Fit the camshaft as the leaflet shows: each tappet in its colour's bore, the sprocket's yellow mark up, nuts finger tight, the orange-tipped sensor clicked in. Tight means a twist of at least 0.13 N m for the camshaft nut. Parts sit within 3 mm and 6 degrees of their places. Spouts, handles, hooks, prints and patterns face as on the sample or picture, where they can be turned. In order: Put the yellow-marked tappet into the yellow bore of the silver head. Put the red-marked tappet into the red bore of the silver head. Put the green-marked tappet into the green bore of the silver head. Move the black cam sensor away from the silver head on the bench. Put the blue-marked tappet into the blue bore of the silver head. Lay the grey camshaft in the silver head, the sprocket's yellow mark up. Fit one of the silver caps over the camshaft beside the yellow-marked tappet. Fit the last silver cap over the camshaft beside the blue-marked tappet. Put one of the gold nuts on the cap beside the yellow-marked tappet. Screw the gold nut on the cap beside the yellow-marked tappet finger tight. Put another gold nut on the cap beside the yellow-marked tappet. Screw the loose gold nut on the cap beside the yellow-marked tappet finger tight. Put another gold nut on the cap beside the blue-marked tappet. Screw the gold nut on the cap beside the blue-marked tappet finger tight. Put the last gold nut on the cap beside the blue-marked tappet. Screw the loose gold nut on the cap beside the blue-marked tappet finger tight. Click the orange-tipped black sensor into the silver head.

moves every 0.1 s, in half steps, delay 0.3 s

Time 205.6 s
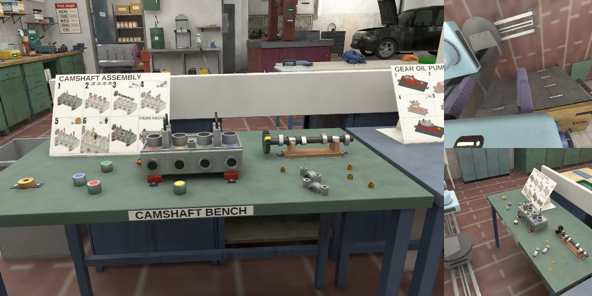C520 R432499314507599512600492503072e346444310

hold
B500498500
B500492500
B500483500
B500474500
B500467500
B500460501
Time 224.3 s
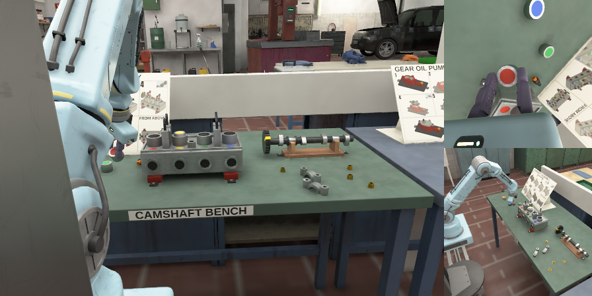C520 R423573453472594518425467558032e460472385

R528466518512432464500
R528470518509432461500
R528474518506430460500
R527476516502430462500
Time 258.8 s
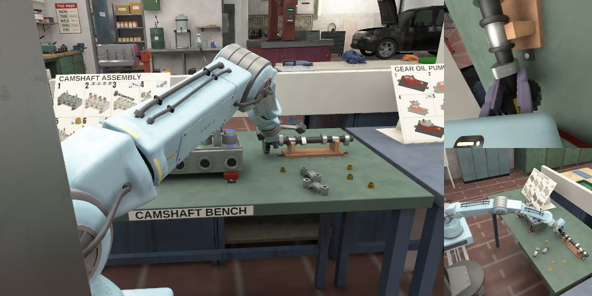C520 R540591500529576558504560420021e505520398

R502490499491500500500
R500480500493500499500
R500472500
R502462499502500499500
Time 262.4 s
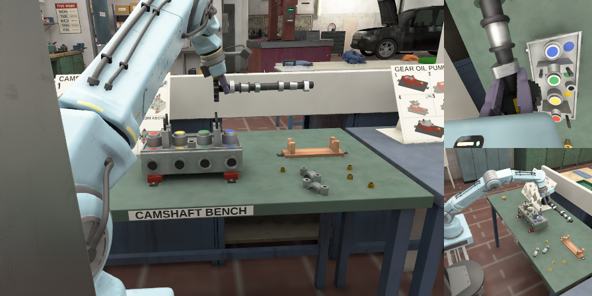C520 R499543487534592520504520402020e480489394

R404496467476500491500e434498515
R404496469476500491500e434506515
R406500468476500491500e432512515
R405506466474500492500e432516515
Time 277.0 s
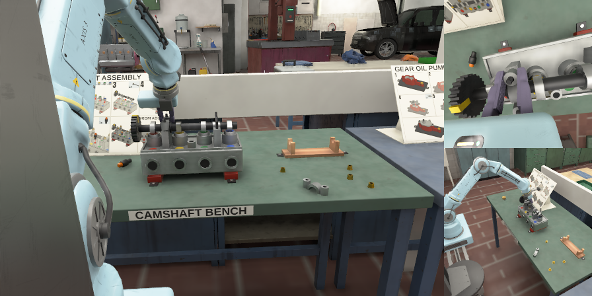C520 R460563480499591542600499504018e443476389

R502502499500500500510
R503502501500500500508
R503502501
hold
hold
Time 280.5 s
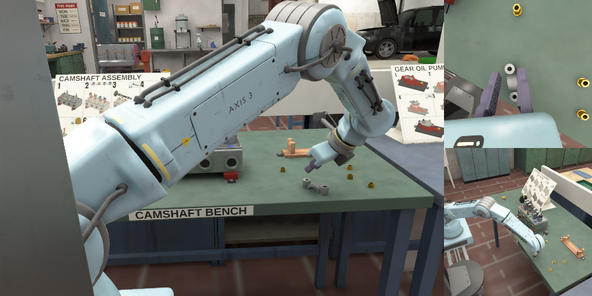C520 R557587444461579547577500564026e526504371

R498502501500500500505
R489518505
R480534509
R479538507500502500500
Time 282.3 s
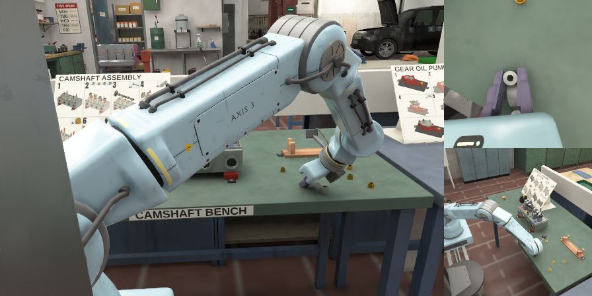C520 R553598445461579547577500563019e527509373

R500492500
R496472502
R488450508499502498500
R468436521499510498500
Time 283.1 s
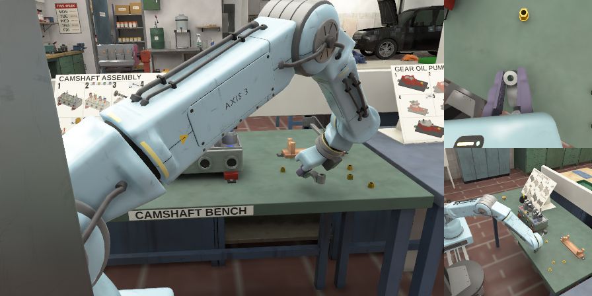C520 R549588447464580548580500561018e523501373

R431436542498522501500
R429436543500522500500
R430436545499522498500
R430438545500520500500
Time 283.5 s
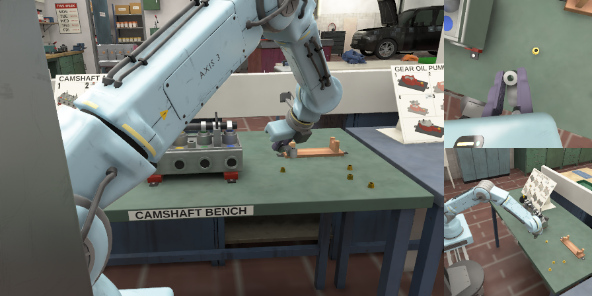C520 R535574457473581551588500547018e509486376

R429440546502520499500
R429448546502522499500
R423454548503526501500
R421466549503528501500
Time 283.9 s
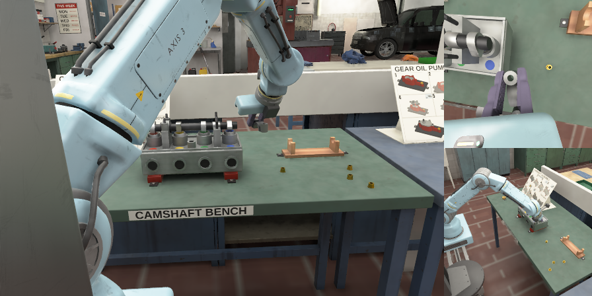C520 R519560467482582555595500532018e492476378

R427478547504524500500
R448502535502516499500
R473520519500510500500
R490516507
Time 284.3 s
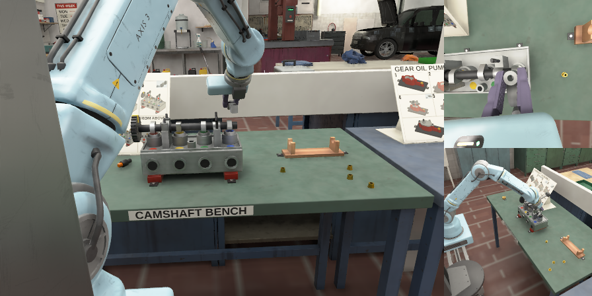C520 R503550477493581559599499513018e475472381

hold
hold
R500502500
hold
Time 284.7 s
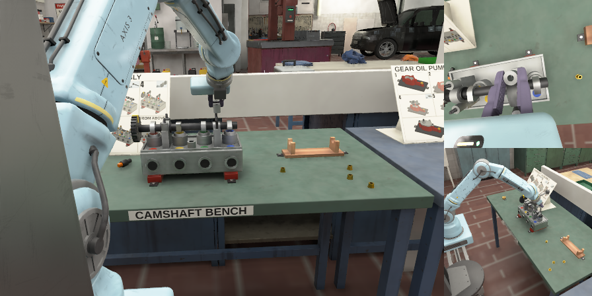C520 R495552482498580560600499505018e467473385

R500504500
R499508498501502502500
R499512498
R499510498
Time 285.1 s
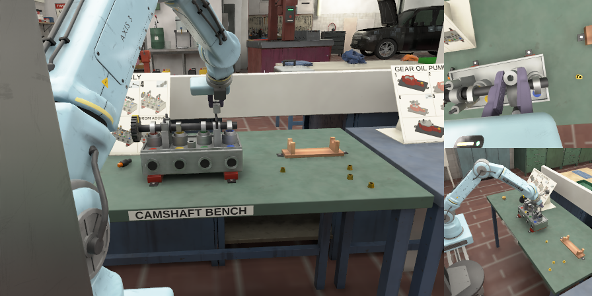C520 R496552482498580560600499505018e468473385

R500510500
R500512500
R500512500
R500512500
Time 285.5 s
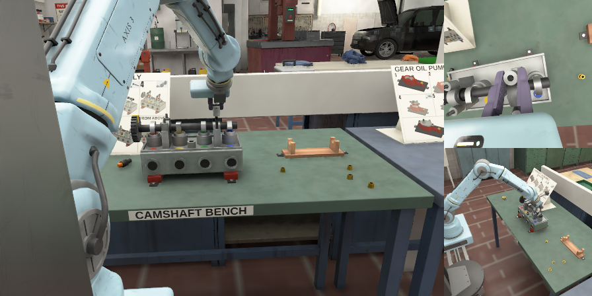C520 R495554482498580560600500504018e468473385

R500512500
R500512500
R500510500
R500510500
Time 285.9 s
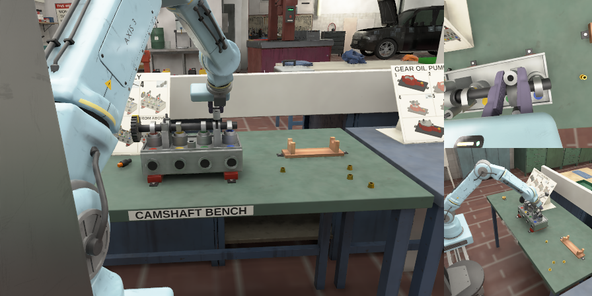C520 R495557482498580560600500504018e469474386

R500510500
R499510498
R499512498
R500512500
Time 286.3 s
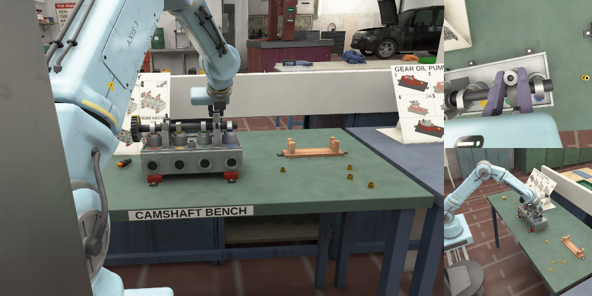C520 R495559482498580560600500504018e470475387

R500512500
R500510500
R500508500
hold
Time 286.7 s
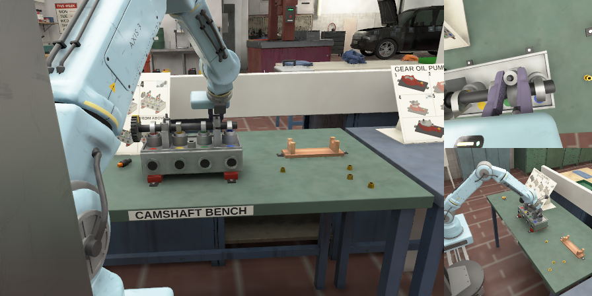C520 R495562482498580560600500504018e471476387

hold
R504504500500502500510
R504504500500500500508
R504504500
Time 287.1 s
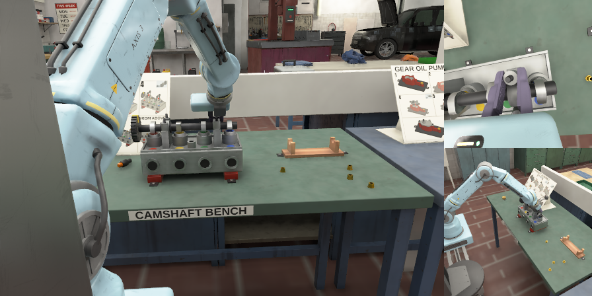C520 R495563482498580560600500504018e472477387

R501500502500500500500
R500498500
hold
hold
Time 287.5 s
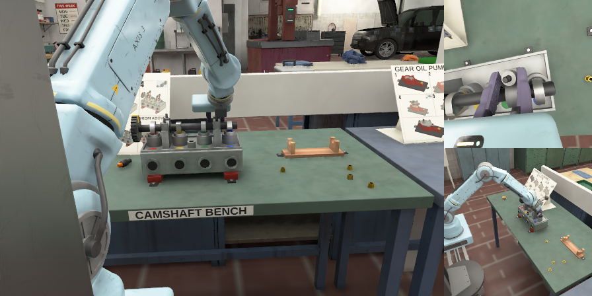C520 R496564482498580560600500504026e472477388

hold
R500476500
R500452500
R505438498498492495500
R512442497496482486500
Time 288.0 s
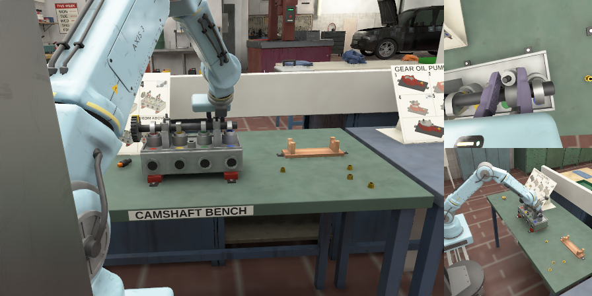C520 R496564482498580560600500503026e472477388

R525462493492462473500
R533486490487444462500
R539500489485436456500
R537506490484434459500
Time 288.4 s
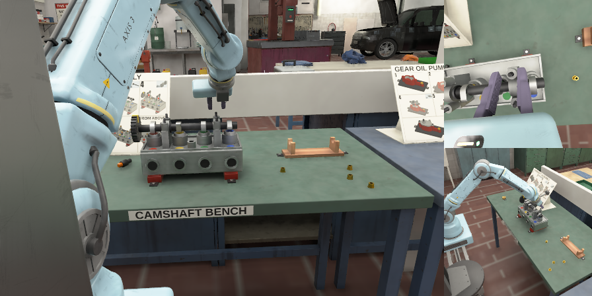C520 R497552481498581559599495510026e468473385

R537514490484432461500e538520507
R539520489485430463500
R536518488484428465500
R533520490483428468500
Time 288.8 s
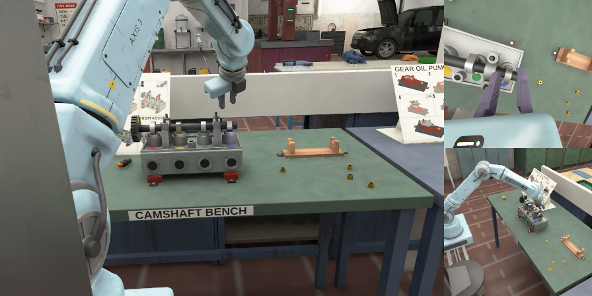C520 R505550479498587549579471555026e473475385

R533528490484428470500
R536538488485426472500
R541552488484424474500
R547560487484426479500
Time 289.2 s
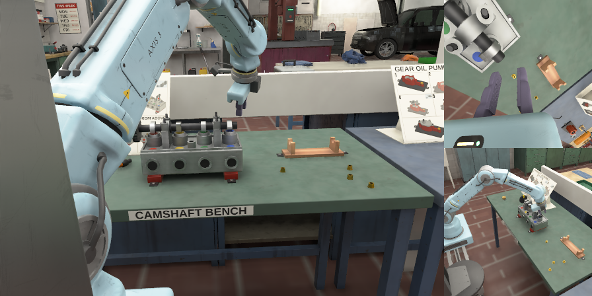C520 R513555477498593537529465589026e482480387

R547562487483424481500
R543558487484422483500
R539554489484422485500
R538554487483422488500
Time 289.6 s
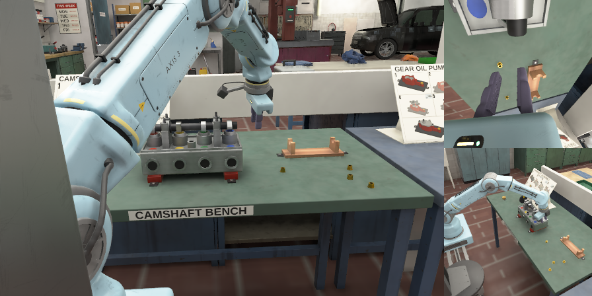C520 R522565474499597524470477593026e490489391

R538552487484422490500
R536550488486426493500
R531540490487440495500
R520528495490458498500
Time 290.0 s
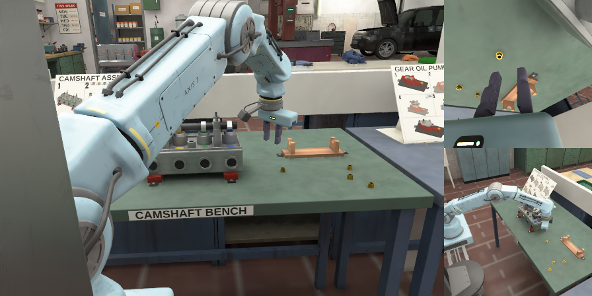C520 R531578471499599510421493561026e498502395

R508514499496478500500
hold
hold
hold
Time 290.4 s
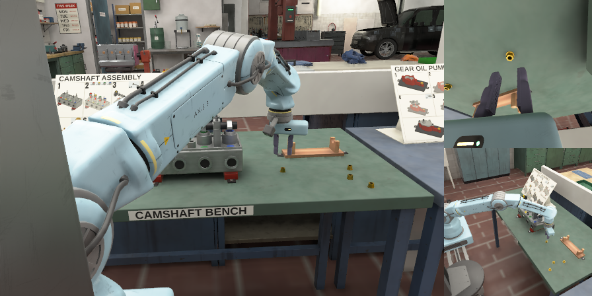C520 R537586469500600500402500520026e502515398

R502522499500496500500
R505542498500492500500
R506546499500494500500
R504534500
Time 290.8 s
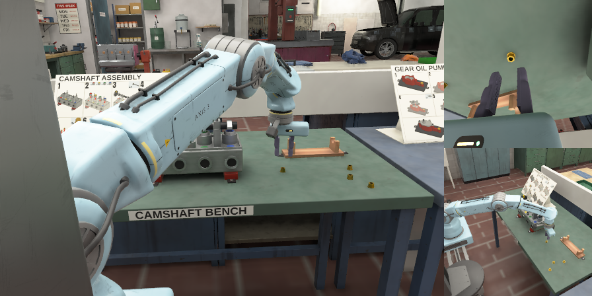C520 R538587469500600500402500517026e502515398

R504528500502498499500
R504524500
R502516499
hold
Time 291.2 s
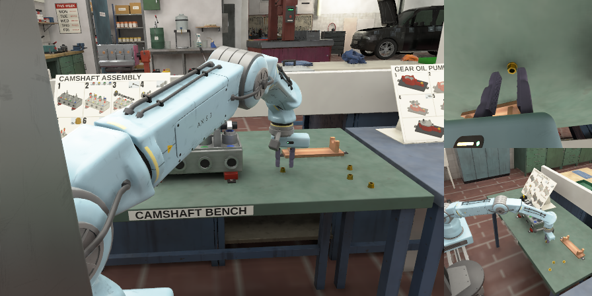C520 R539596469500600500401500513026e503520399

hold
hold
R500498500500500500481
R502498499
hold
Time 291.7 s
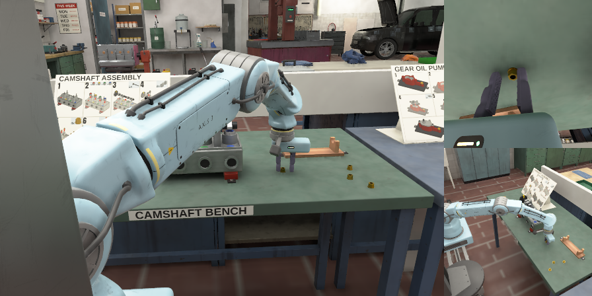C520 R539599468500600500401500513026e504522399

hold
hold
R500494500
R496470502
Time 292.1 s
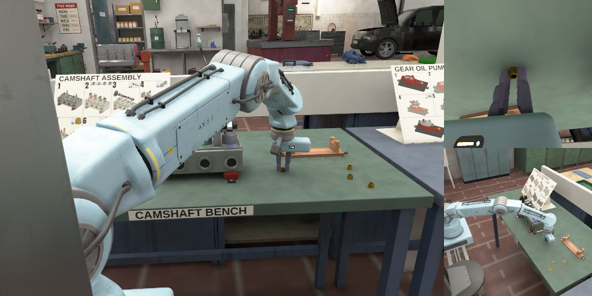C520 R539599468500600500401500513012e504522399

R489444500499494498500
R470424502499472498500
R452412506498452501500
R443408506498444501500
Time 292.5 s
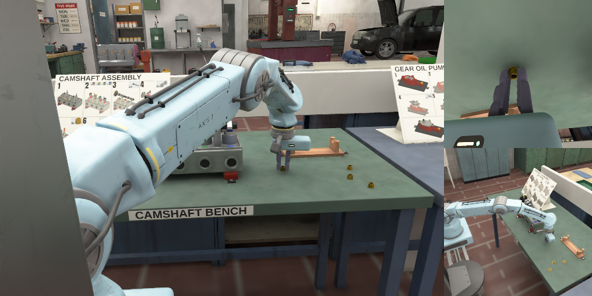C520 R539596468500600500401500513011e504520399

R439408506500442500500
R439410506500444500500
R439414506500448500500e475452487
R437426507500440500500e477460488
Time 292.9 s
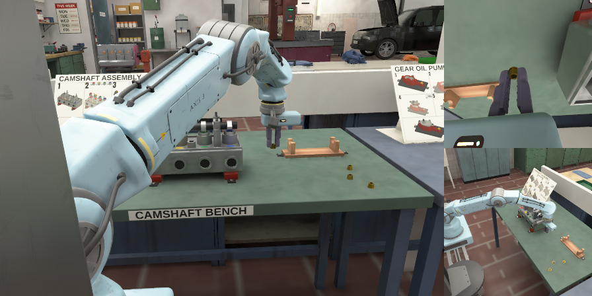C520 R530578470500600500402500483011e499507397

R431436507500428500500e474464492
R419454510500420500500
R410466510500416500500
R415476510500414500500
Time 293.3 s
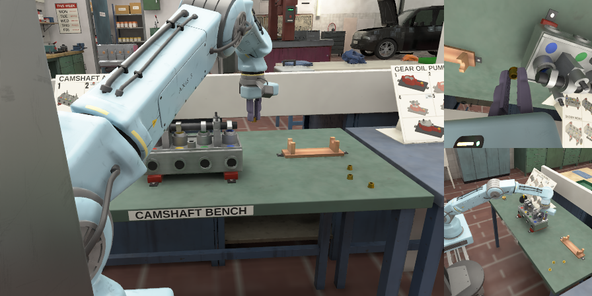C520 R516559471500600500419500442011e493496394

R421484510500410500500
R415492510498412501500
R404496511500416500500
R400498512500412500500
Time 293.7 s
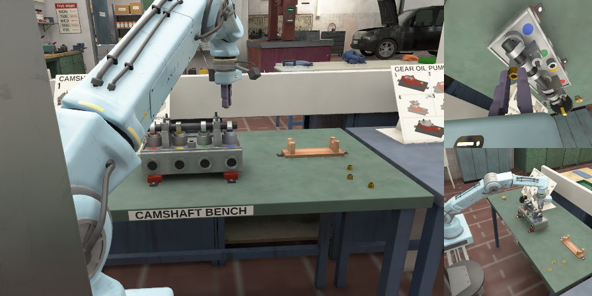C520 R498551473501600500469500405011e486490393

R404498511500410500500
R406500510500410500500
R412502509498416501500
R437510507500440500500
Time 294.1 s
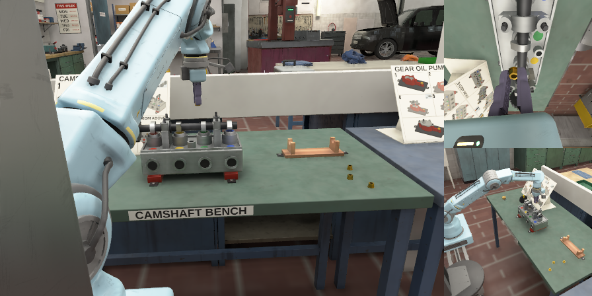C520 R478549476500600500535499406011e478488395

R469518505500468500500
R489514500500486500500
hold
hold
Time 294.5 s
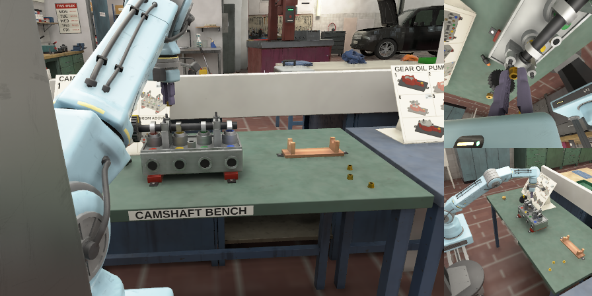C520 R460550478501600499581499441011e471490398

hold
R501500502
R501504502
R501510502498500501500
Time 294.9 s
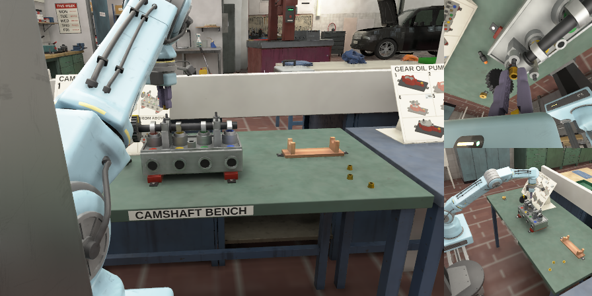C520 R458552478501600499585499447011e471490398

R501512502
R499512503
R498510501
R500510500
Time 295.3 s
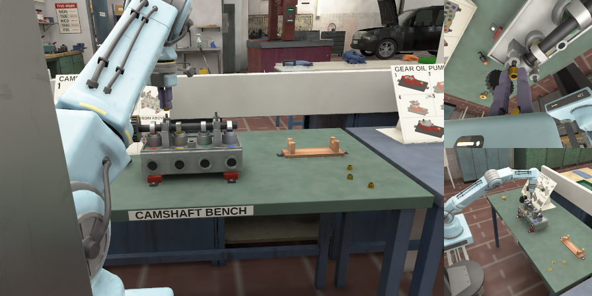C520 R458554478501600499585499447011e471491399

R502512499
R500512500
R500512500
R500508500
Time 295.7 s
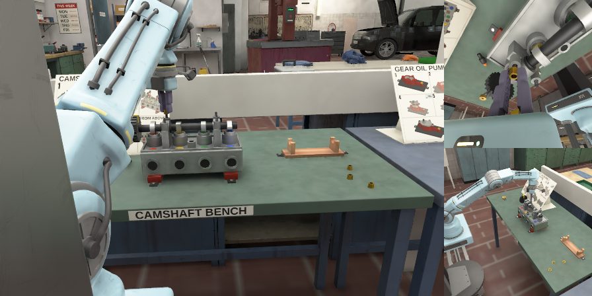C520 R458556478500600499585499447011e471492399

hold
R500500500
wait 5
R499500498500542500500
R498500496500584500500
R497500497500598500500
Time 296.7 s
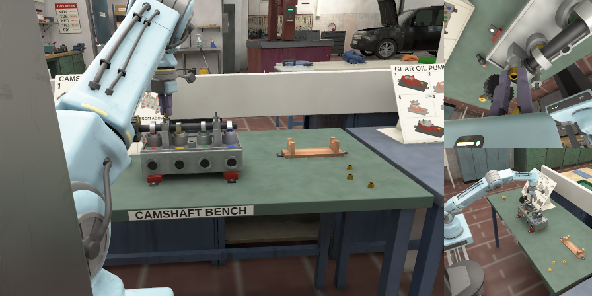C520 R458558478500600499585499447011e471493400

R497500499499598498500
R496500500499600498500
R496500500499602498500
R495500502499604498500
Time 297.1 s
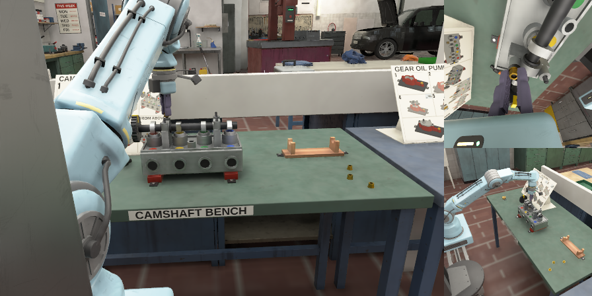C520 R458558478500600499549499413011e470491399

R495500502499602498500
R495500504499602498500
R496500506499604498500
R496500506499604498500e484502503
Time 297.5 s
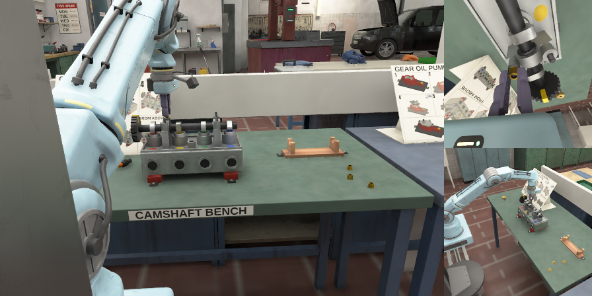C520 R457558478500600498484498401011e465490399

R499500507499602498500
R499500507499604498500
R499500507499604498500
R501500508499604498500
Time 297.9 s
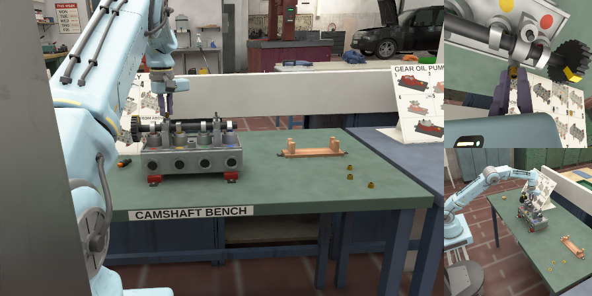C520 R456558478500600499413499450011e461489399

R503500507499602498500
R503500507499602498500
R505502506499604498500
R504502505499604498500
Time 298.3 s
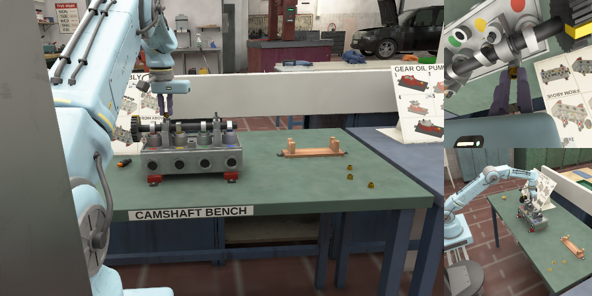C520 R456558479500600498403500526011e457490400

R506502504499602498500
R506502504499604498500
R505502502499604498500
R507502501499602498500
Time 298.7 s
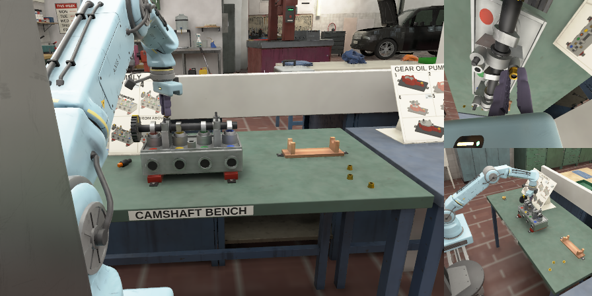C520 R456558480500600498450501586011e452491401

R506502499499604498500
R505502498499604498500
R505502498499602498500
R503502497499604498500
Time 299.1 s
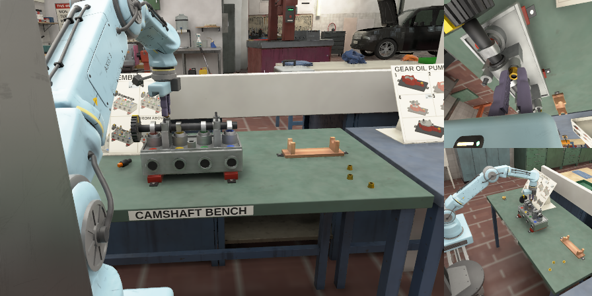C520 R457558481500600498526502597011e448492401

R503502497499604498500
R502502495499604498500e482502499
R500502496499604498500
R500502496499602498500
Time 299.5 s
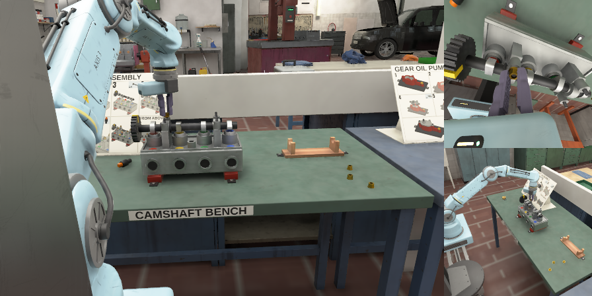C520 R458558480500600499587501550011e443493401

R498502496499600498500
R499502498499568498500
hold
R498502501500504500500
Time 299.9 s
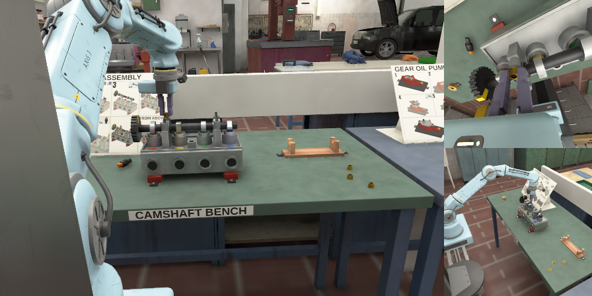C520 R459558479500600498596500473011e439493401

hold
R500502500500500500510
R502502499500500500508
R504502498500496500500
